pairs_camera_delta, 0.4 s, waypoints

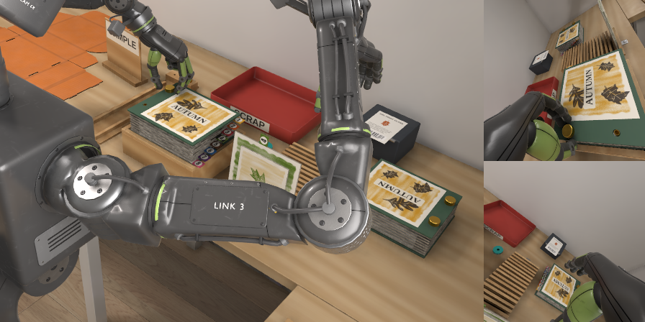R 163 -119 1027, -8 78 62, 60 -46 65, 96, tips 15 -12 123, 21 106 124, 4 106 125, -13 107 122, -28 104 102. L -166 -172 1367, -7 79 61, -99 -14 8, 28, tips 15 -25 124, 24 -68 126, 6 -68 125, -10 -40 66, -21 -39 60. Base. Camera 1632, 7 -78 -62

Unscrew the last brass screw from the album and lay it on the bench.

R: position x=+0 y=+0 z=+0 thumb thumb_x=+0 thumb_y=+0 thumb_z=+0 | L: position x=-1 y=-1 z=+1 rotation rx=+0.1 ry=+0.0 rz=+0.0 grip=-3 thumb thumb_x=+0 thumb_y=-4 thumb_z=+0 index index_x=+0 index_y=+3 index_z=+0 middle middle_x=+0 middle_y=+4 middle_z=+0 ring ring_x=+0 ring_y=+0 ring_z=+0 little little_x=+0 little_y=+0 little_z=+0 | base forward=+0 left=+0 turn_left=+0.0
